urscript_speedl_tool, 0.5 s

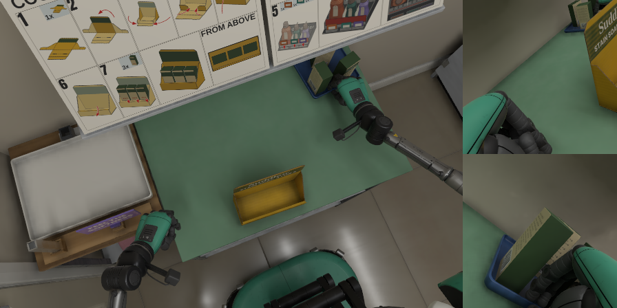R 313 1115 506, -17 86 47, -31 -50 81, 2, tips 15 38 124, 24 53 126, 6 56 125, -10 40 66, -22 39 59. L -138 1014 82, 29 95 9, -16 14 -98, 0, tips 21 -44 80, 18 -47 124, 6 -44 74, -10 -40 66, -23 -39 60. Base. Camera 1134, 0 97 26, 100 0 0

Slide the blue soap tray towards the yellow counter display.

speedl(in_tool([0.000, -0.042, -0.027, 0.00, 0.00, 0.00]), a=5) # right
rq_move(255) # right
set_thumb([0.008, 0.072, -0.034]) # right
set_index([-0.008, -0.028, -0.017]) # right
set_middle([-0.003, -0.037, -0.019]) # right
set_ring([0.000, 0.000, -0.009]) # right
set_little([0.002, 0.000, -0.006]) # right
speedl(in_tool([0.000, 0.000, 0.000, 0.00, 0.00, 0.00]), a=5) # left
rq_move(255) # left
set_thumb([0.000, 0.000, 0.000]) # left
set_index([0.000, 0.000, 0.000]) # left
set_middle([0.000, 0.000, 0.000]) # left
set_ring([0.000, 0.000, 0.000]) # left
set_little([0.000, 0.000, 0.000]) # left
set_base([0.000, 0.000, 0.000])
